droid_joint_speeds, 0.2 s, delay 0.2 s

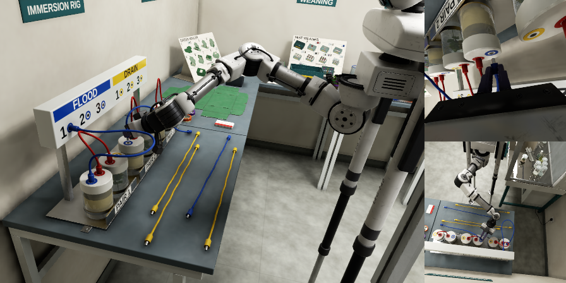R joints 22 108 -110 93 51 -78 107, 919 120 176, 75 -34 -57, 42 91 1, 14. Torso joints 687. Camera 484 960 668, 16 -86 -48, -97 -22 8

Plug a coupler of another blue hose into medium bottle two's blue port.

[-0.02, -0.02, -0.07, 0.07, -0.17, -0.05, 0.14, 1.00, 0.000]
